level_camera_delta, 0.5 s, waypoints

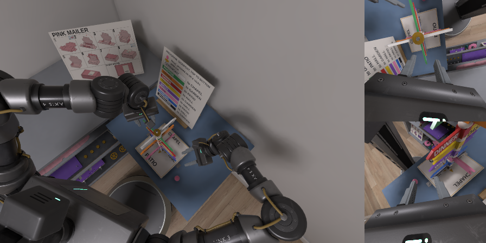R 32 801 148, -69 71 -17, -24 0 97, 45. L -130 630 261, 2 100 -5, -95 0 -30, 46. Base. Camera 961, 2 92 38, 100 -2 0

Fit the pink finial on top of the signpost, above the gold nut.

R461588428500500500500 L401552585487500496500 B500500500
